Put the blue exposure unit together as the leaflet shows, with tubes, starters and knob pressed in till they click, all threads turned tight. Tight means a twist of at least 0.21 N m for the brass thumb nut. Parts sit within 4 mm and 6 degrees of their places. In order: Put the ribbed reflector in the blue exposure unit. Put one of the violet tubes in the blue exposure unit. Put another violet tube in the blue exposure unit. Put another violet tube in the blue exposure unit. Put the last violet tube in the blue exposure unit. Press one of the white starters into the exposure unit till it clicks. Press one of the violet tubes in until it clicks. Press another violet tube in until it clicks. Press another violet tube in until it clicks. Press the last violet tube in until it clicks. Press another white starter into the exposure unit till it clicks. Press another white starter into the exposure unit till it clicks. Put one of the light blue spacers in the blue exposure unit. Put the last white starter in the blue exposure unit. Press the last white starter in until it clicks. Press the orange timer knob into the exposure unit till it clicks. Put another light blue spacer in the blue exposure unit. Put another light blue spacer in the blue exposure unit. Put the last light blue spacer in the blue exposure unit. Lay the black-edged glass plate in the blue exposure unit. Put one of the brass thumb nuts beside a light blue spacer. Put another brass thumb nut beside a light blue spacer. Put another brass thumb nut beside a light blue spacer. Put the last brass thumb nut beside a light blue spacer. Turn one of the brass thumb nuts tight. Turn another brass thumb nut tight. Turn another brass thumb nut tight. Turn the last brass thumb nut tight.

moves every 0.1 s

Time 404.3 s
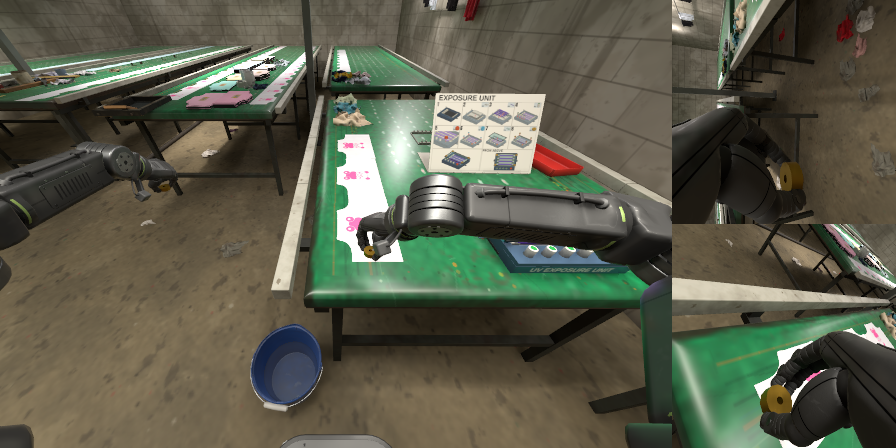C542 R517591332500600499449500586020t513523604i519556605m506556606r491536547l482535543e602548294 L372591393449581529450500413012t511478604i512445605m505462553r491464547l482465543e389547287 E500542

B500473501
B500482500
Rt502514496i499493498m499492497 B500491500
B502495500
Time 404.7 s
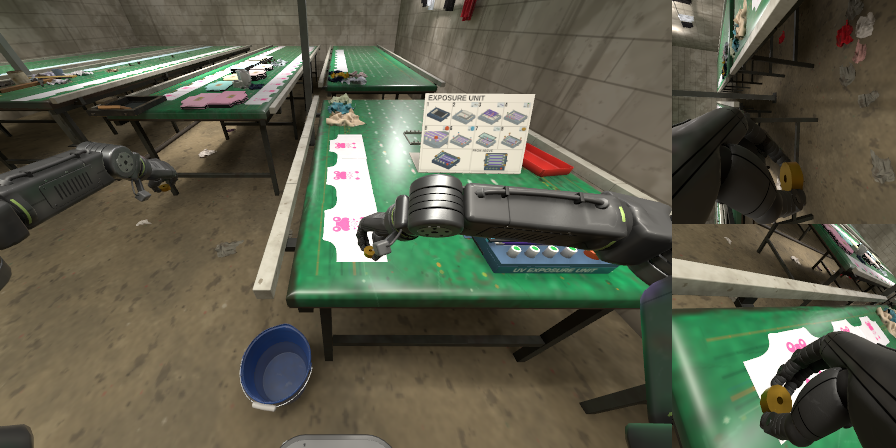C542 R517591332500600499449500586020t513523604i519556605m506556606r491536547l482535543e602548294 L372591393449581529450500413012t511478604i512445605m505462553r491464547l482465543e389547287 E500542

Lt503485496 B505491500
B510482500
B516472500
B521464500
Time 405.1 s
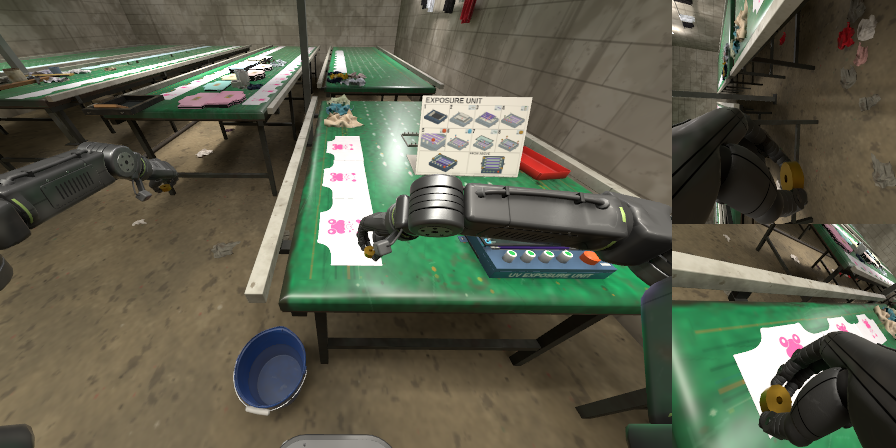C542 R518591333501600500450501586020t514522604i519556605m505555606r491536547l482535543e605548295 L373591393449581529450500413012t512478604i512445605m505462553r491464547l482465543e392548288 E500542

B524457500
B527451500
B530446500
Rt500514496 B531444500
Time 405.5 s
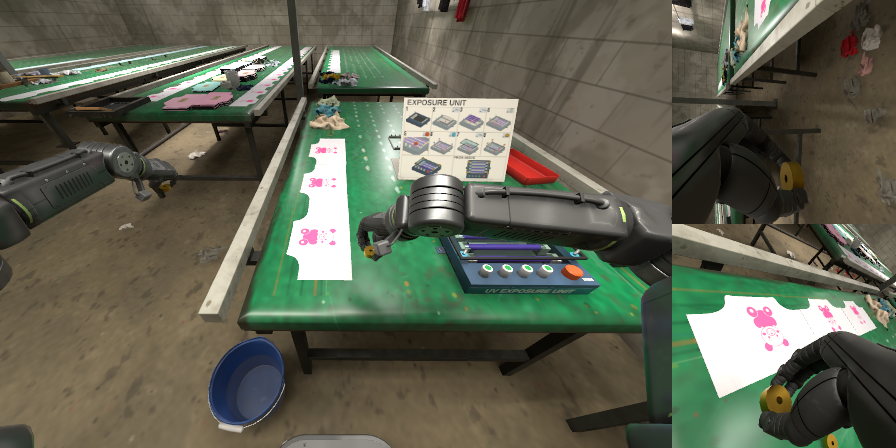C542 R517591332500600500450501586020t514522604i519556605m505555606r491536547l482535543e604548295 L372591393449581529450500413012t513478604i512445605m505462553r491464547l482465543e391548288 E500542

B532442499
B532442499
B531444500
B530448500
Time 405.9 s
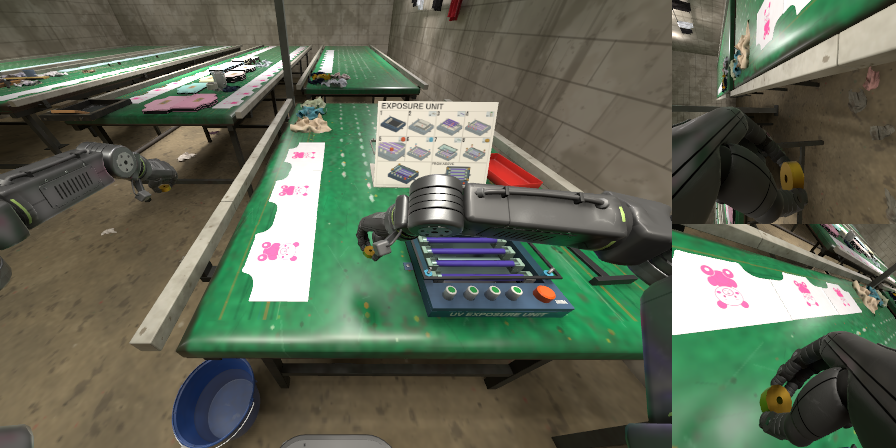C542 R517591332500600499449501586020t513522604i519556605m505555606r491536547l482535543e603548294 L372591393449581529450500413012t513478604i512445605m505462553r491464547l482465543e390547287 E500542

B527452500
B523458500
B519465500
B515473500
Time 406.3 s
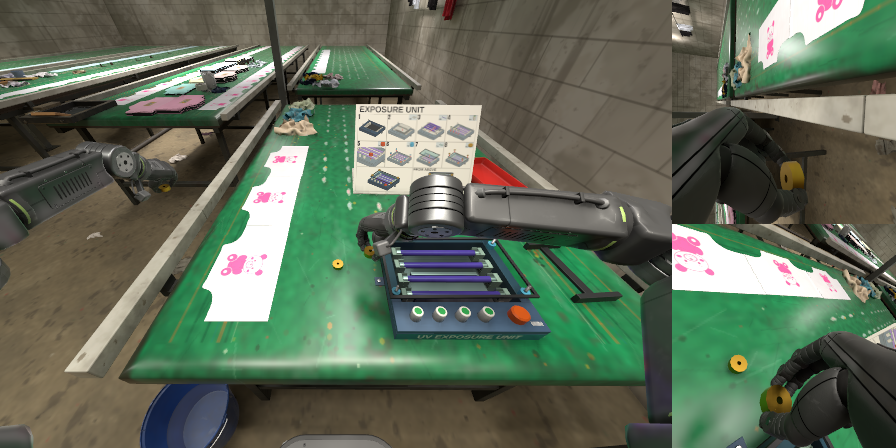C542 R517591332500600499449500586020t513522604i519556605m505555606r491536547l482535543e602548294 L372591392449581529450500413012t513478604i512445605m505462553r491464547l482465543e389547286 E500542

Rt499514496i500493498 B510482500
B505492500
hold
hold
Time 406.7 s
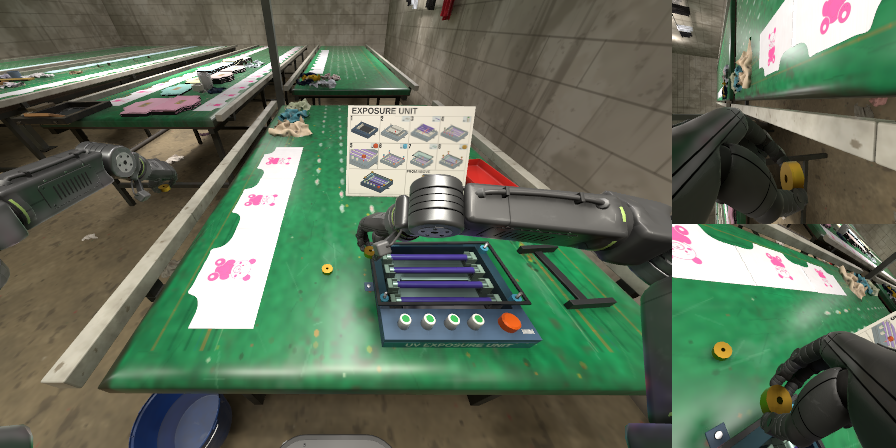C542 R517591332500600499449500586020t512522604i521555605m505555606r491536547l482535543e603548294 L372591392449581529450500413012t513478604i512445605m505462553r491464547l482465543e389547286 E500542

hold
hold
hold
hold
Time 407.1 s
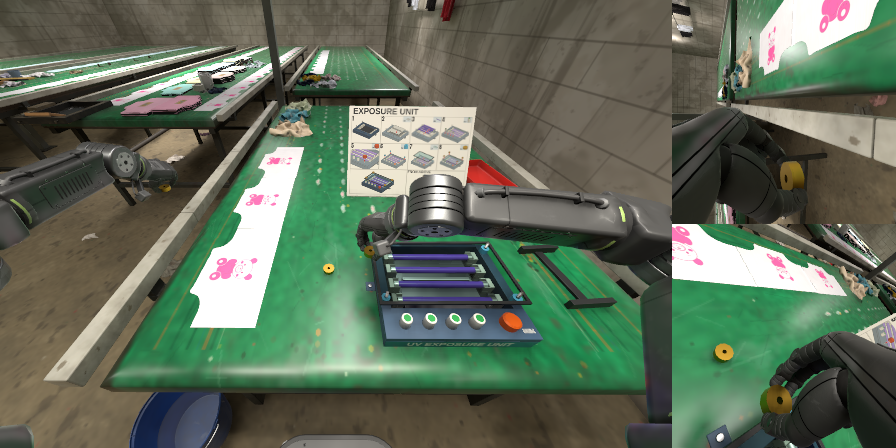C542 R517591332500600499449501586020t512522604i521555605m505556606r491536547l482535543e603548294 L372591393449581529450500413012t513478604i512445605m505462553r491464547l482465543e390548287 E500542

hold
R513494501 L513493494500501500500
R528491505t502514496i498493498 L527489490500502500500
R549491509 L548489484500504500500
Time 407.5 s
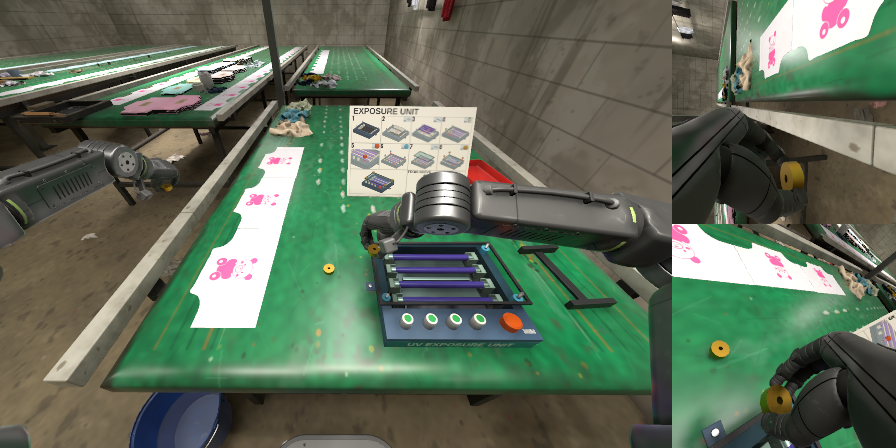C542 R521589333500600499449501586020t512522604i521555605m505555606r491536547l482535543e606548292 L376590392449581530450500414012t513478604i512445605m505462553r491464547l482465543e389546285 E500542

R565495512 L563493479500506500500
R575498514 L573497476500508500500e493488488
R578499515 L577498475500508500500t500485496
R579499515 L577499474500508500500
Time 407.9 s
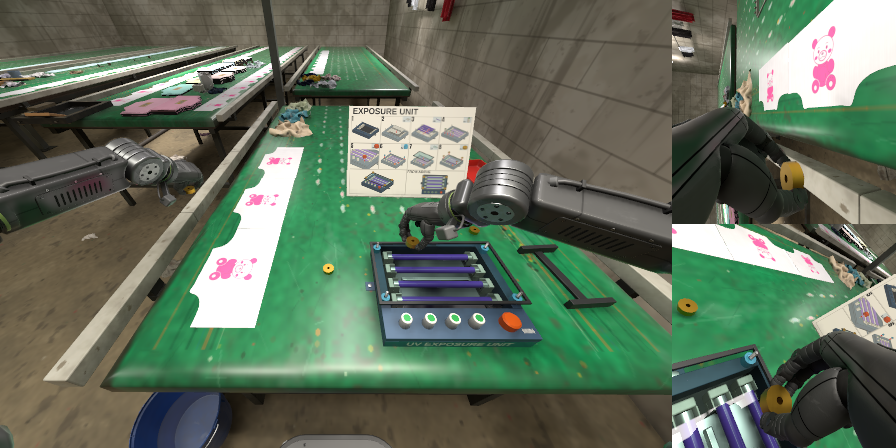C542 R540588337500600499449500586020t513522604i520555605m505555606r491536547l482535543e618550277 L395588386451581533444500417012t513478604i512445605m505462553r491464547l482465543e386542281 E500542

R579499515 L577499474500508499500
R579499514 L577500474500508499500e507493507
R578500514 L577500474499508499500e512493513
R578501514 L577500474499508500500e516492517
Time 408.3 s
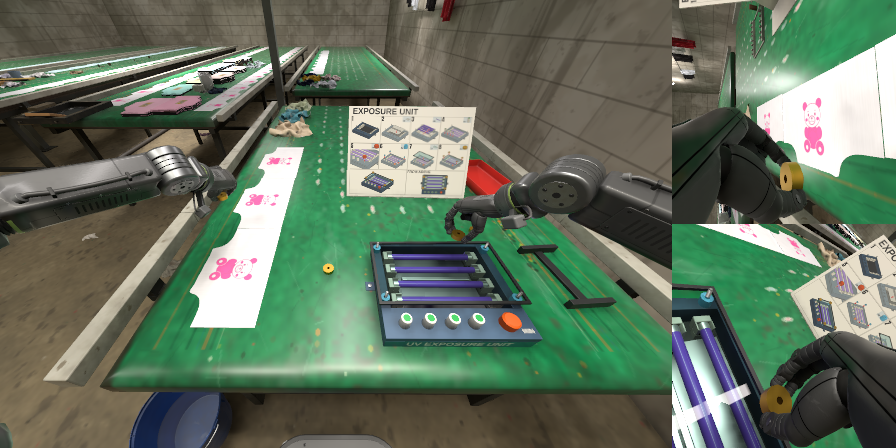C542 R570588344499600499449500586020t513522604i520555605m505555606r491536547l482535543e625553263 L424588377455581538436500423012t511478604i512445605m505462553r491464547l482465543e387540282 E500542

R574505514 L577500475499508500500e520491520
R556516510501500499500 L577499475500508500500
R534525506 L576499475500508499500
R515522502 L575500475500508499500
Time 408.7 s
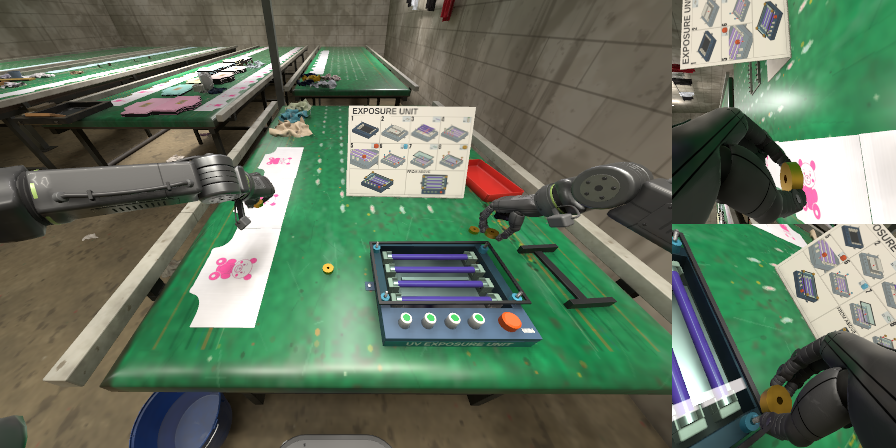C542 R591593348499600500449500586020t513522604i520555605m505555606r491536547l482535543e626554258 L451588370458581542429500430012t511478604i512445605m505462553r491464547l482465543e394537289 E500542

L575500475500508499500e537492528
L575500474500508500500
L575499474500508500500t503485496
R499499499 L575499474500508500500
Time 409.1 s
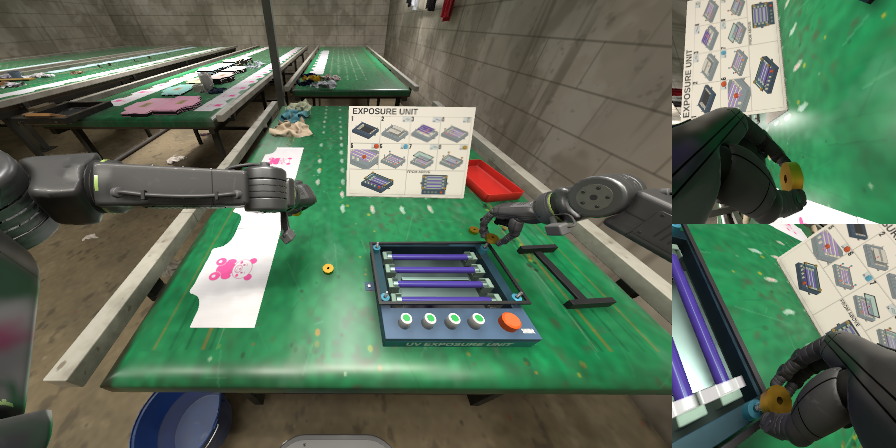C542 R592596348500600500449500586020t513522604i520555605m505555606r491536547l482535543e626555258 L477588362462580546423500436012t511478604i512445605m505462553r491464547l482465543e407535299 E500542

L575499475500508499500e554495524
L575499475500508499500e558495521
L575500474500508499500e560497518
L575501474500508499500e562500515
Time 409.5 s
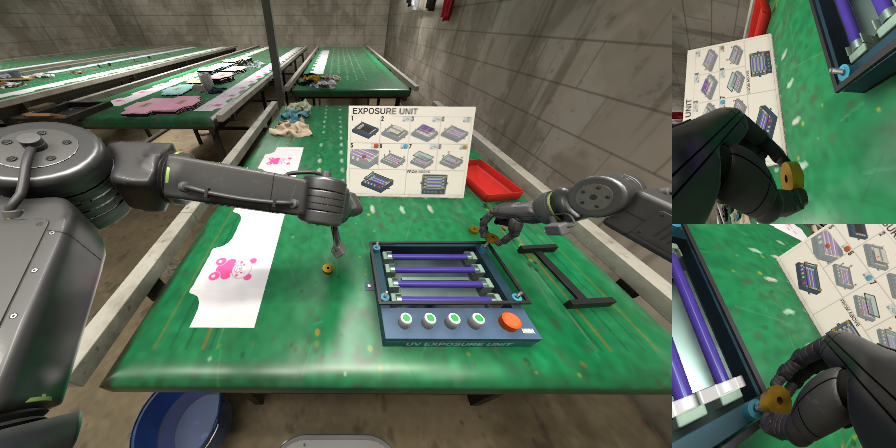C542 R592596348500600500449500586020t513522604i520555605m505555606r491536547l482535543e626555258 L500588355466581548418500443012t513478604i512445605m505462553r491464547l482465543e426533307 E500542

L571505476500507499500e561503511
L553516481500505500500e548512509
L533525488e532518507
L514522494500502499500e516514504
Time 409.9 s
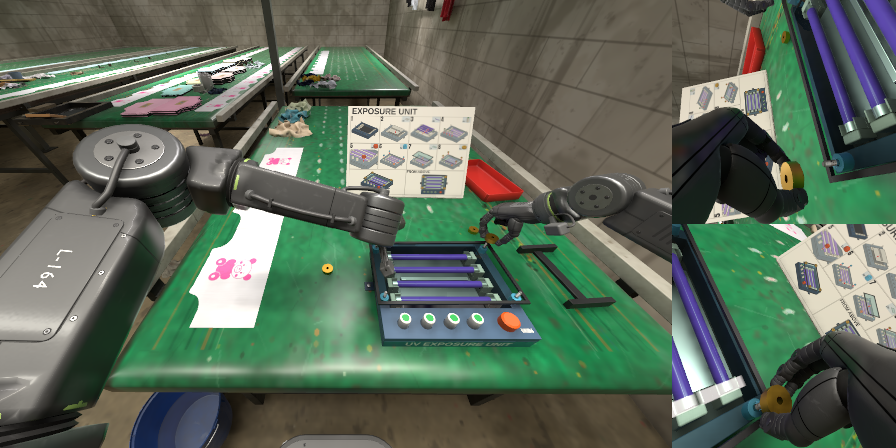C542 R592596348500600500449500586020t513522604i520555605m505555606r491536547l482535543e625555258 L523593348469581550414499449012t513478604i512445605m505462553r491464547l482465543e443536311 E500542

Le506509502
hold
hold
hold
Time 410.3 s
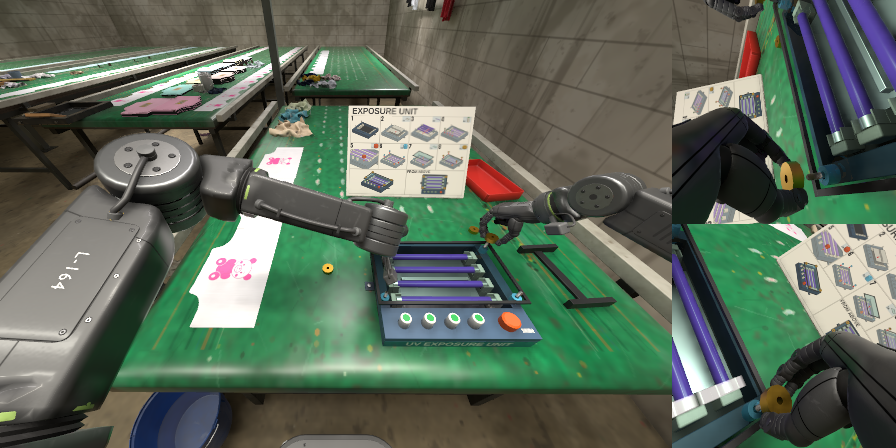C542 R592596348500600500449500586020t513522604i520555605m505555606r491536547l482535543e626555258 L525596347470581551414500450012t513478604i512445605m505462553r491464547l482465543e445537311 E500542

hold
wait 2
R498499499 L497500499
R497499499 L496500499
hold
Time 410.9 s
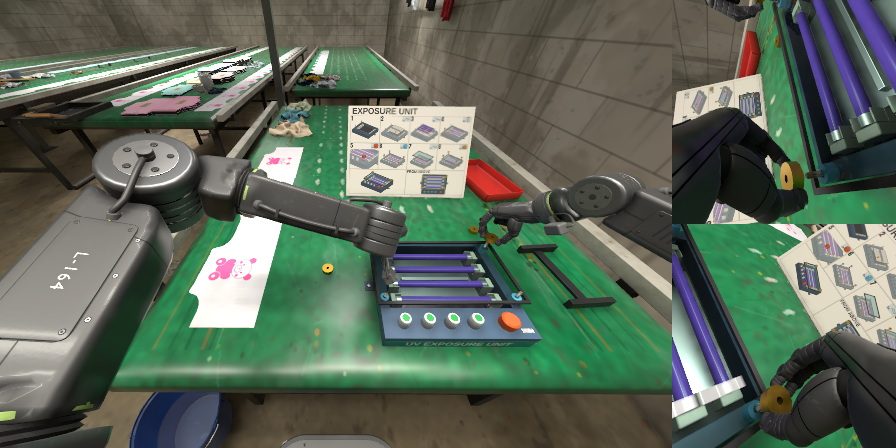C542 R591596348500600500449500586020t513522604i520555605m505555606r491536547l482535543e626555258 L524596347471581551414500450012t513478604i512445605m505462553r491464547l482465543e444538311 E500542

R498498499
hold
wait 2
R499500499 L499500500t500485496
R499502499 L500502500
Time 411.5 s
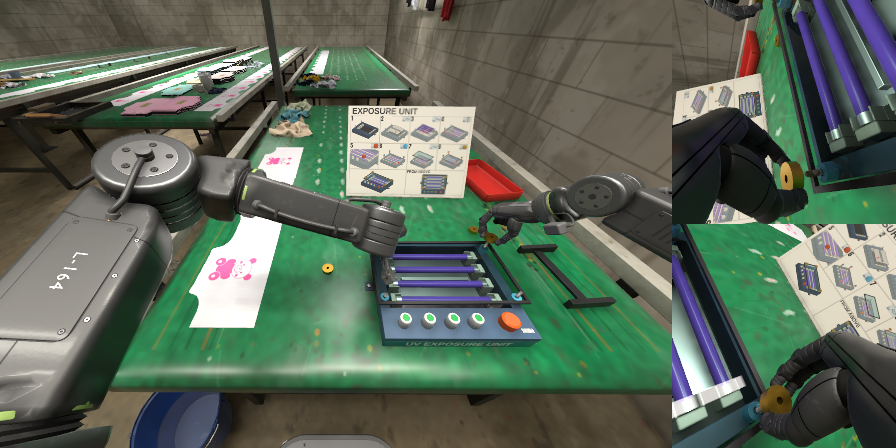C542 R591596348500600500449500586020t513522604i520555605m505555606r491536547l482535543e626555258 L524596347471581551414500450012t513478604i512445605m505462553r491464547l482465543e444538311 E500542

R499505499 L500504501
R499506499 L501505501
R499506499 L500506500
R499506499 L500506499
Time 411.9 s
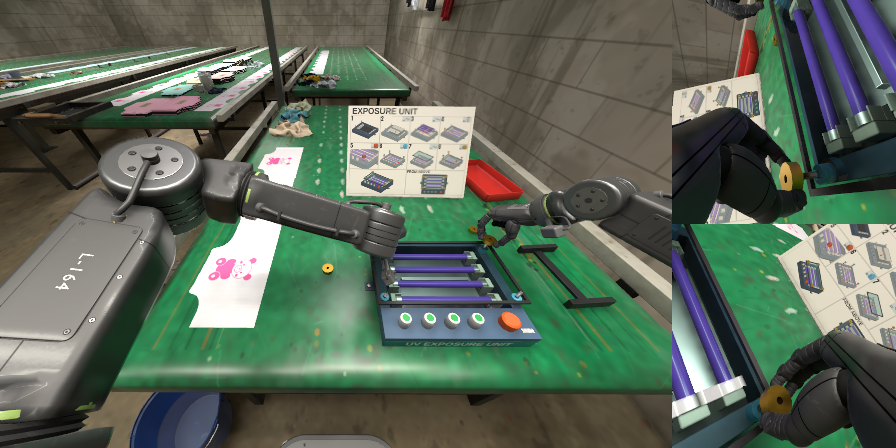C542 R591598348500600500449500586020t513522604i520555605m505555606r491536547l482535543e626555258 L524598348470581551414500450012t511478604i512445605m505462553r491464547l482465543e445539311 E500542

R499506499 L499506499
R499505499 L499505499
hold
hold
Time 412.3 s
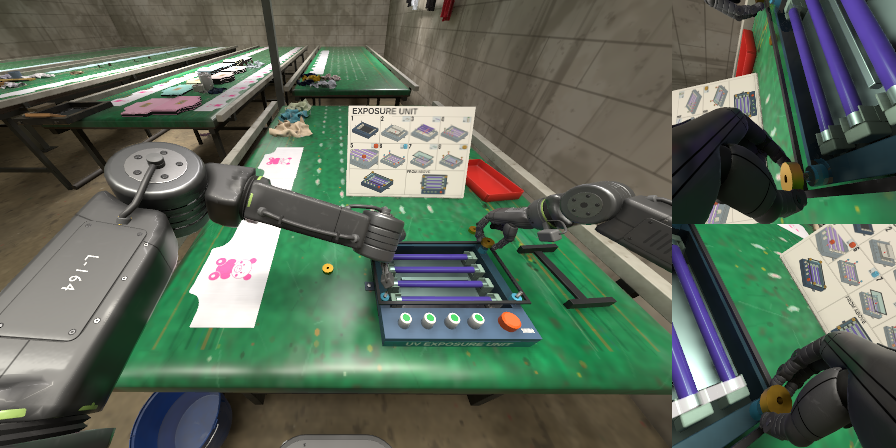C542 R591600349500600500449500586020t513522604i520555605m505555606r491536547l482535543e626555258 L524600348471581551414500450012t512478604i512445605m505462553r491464547l482465543e445540312 E500542

L499500499
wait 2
R500499499t500507498i500496499m500496498 Lt501492498i501508498
Rt500499500i500499500m500499500 Lt501500500i500501500
Ri500501500m500501500 L499498499t500501500i500499500
R499496499t500498500i499502500m500502500 L499496500t500502500i500498500
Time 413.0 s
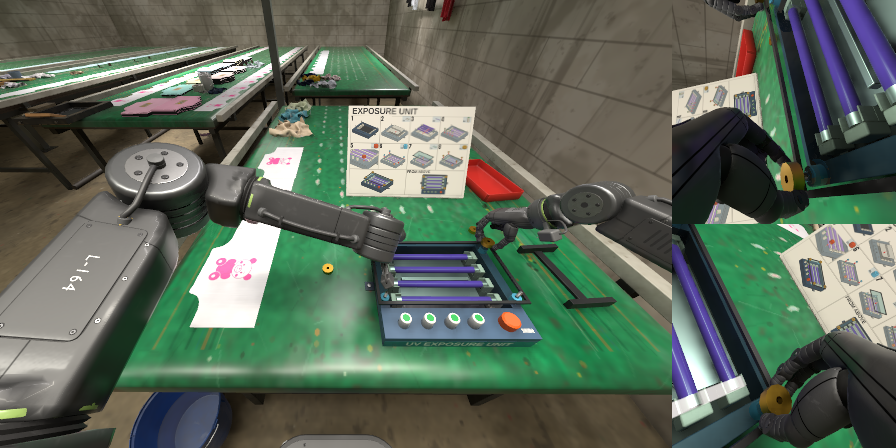C542 R591600349500600500449500586023t513521604i520556606m505556606r491536547l482535543e626555258 L524600348471581551414500450014t513480604i512444606m505462553r491464547l482465543e445540312 E500542

R499485499t500498500i499502500m500502500 L500482501t499502500i500498500
R499472499t500497500i500503500m500503500 L503469505498500499500t499503500i500497500
R499463499t500492500i500508500m500508500r500499503l500499503e499490503 L510464517490500494500t500508500i500492500m500501503r500500502l500500502e500490498
R499462499t500494500 L515468527479500488500t500506500m500501506r500501503l500501503e503498500
